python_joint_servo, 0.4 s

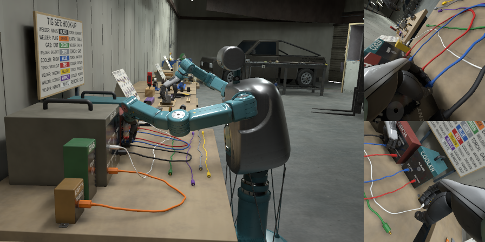R joints 118 72 -73 126 81 -86 36, 487 -296 1013, 4 -14 -99, 96 27 0, 30, tips 15 24 124, 23 69 125, 6 69 126. L joints 90 21 -64 64 93 -72 -57, 646 75 853, 16 0 -99, 0 100 0, 10, tips 16 -32 124, 24 -57 126, 8 -57 125. Torso joints 171. Base. Camera 332 1782 1324, 4 -98 -21, -100 -4 3
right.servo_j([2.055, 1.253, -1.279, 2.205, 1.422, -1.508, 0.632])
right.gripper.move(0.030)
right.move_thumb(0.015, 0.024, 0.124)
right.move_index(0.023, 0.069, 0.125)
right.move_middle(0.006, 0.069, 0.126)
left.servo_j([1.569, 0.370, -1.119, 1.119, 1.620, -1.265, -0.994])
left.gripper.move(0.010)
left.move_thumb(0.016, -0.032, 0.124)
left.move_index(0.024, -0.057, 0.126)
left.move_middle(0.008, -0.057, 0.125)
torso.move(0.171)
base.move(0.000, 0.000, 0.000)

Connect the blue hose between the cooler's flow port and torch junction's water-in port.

right.servo_j([2.052, 1.249, -1.282, 2.199, 1.420, -1.505, 0.630])
right.gripper.move(0.029)
left.servo_j([1.577, 0.345, -1.118, 1.057, 1.611, -1.255, -1.031])
left.gripper.move(0.000)
left.move_thumb(0.018, -0.058, 0.114)
left.move_index(0.021, -0.043, 0.120)
left.move_middle(0.005, -0.043, 0.118)
